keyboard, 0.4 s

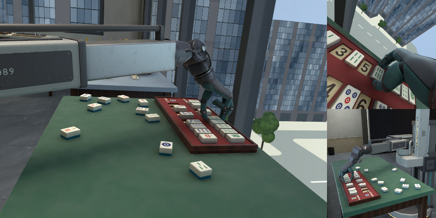R 194 267 877, -1 100 0, 98 1 21, 44, tips 15 15 122, 24 74 123, 7 74 123, -8 29 65, -17 31 57. Base. Camera 306, 2 28 96, 100 -9 0

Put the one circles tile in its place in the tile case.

> a13 r29 s18 q9 z14 thumb 0 -2 0 index 0 7 0 middle 0 6 0 ring -1 2 11 little 0 1 11
